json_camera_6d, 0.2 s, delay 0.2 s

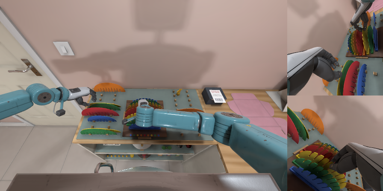R -3 97 654, 5 55 83, -1 -84 55, 0, tips 15 40 124, 21 52 125, 4 52 125. L -283 35 621, 9 53 84, -65 68 -36, 19, tips 15 -29 124, 21 -64 125, 4 -64 126. Base. Head 0 52. Camera 725, 0 -61 -79
{"right": {"position": [-0.003, 0.097, 0.654], "rotation": [-0.999, 0.036, 0.036, -0.010, -0.835, 0.550], "gripper": 0.000, "thumb": [0.015, 0.040, 0.124], "index": [0.021, 0.052, 0.125], "middle": [0.004, 0.052, 0.125]}, "left": {"position": [-0.283, 0.035, 0.621], "rotation": [0.758, 0.515, -0.400, -0.646, 0.676, -0.355], "gripper": 0.019, "thumb": [0.015, -0.029, 0.124], "index": [0.021, -0.064, 0.125], "middle": [0.004, -0.064, 0.126]}, "base": [0.000, 0.000, 0.000], "head": [-0.001, 0.908]}

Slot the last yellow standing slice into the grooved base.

{"right": {"position": [0.001, 0.102, 0.660], "rotation": [-1.000, 0.014, 0.007, -0.008, -0.835, 0.550], "gripper": 0.000, "thumb": [0.016, 0.048, 0.121], "index": [0.020, 0.046, 0.123], "middle": [0.004, 0.049, 0.124]}, "left": {"position": [-0.283, 0.035, 0.621], "rotation": [0.758, 0.515, -0.400, -0.646, 0.676, -0.355], "gripper": 0.019, "thumb": [0.015, -0.029, 0.124], "index": [0.021, -0.063, 0.125], "middle": [0.004, -0.064, 0.126]}, "base": [0.000, 0.000, 0.000], "head": [-0.003, 0.907]}
